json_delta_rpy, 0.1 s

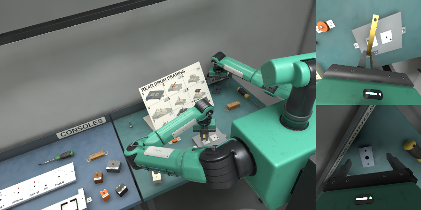R 815 -235 56, 9 -9 -99, -67 -74 1, 110. L 432 94 79, 0 0 -100, -48 -88 1, 13. Base. Camera -304 523 1074, 73 -21 -66, -37 -92 -12

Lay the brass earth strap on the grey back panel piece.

{"left": {"position": {"x": -7.2, "y": -9.0, "z": -1.8}, "rotation": {"roll": -0.1, "pitch": 0.2, "yaw": 6.8}, "grip": 0.00}}
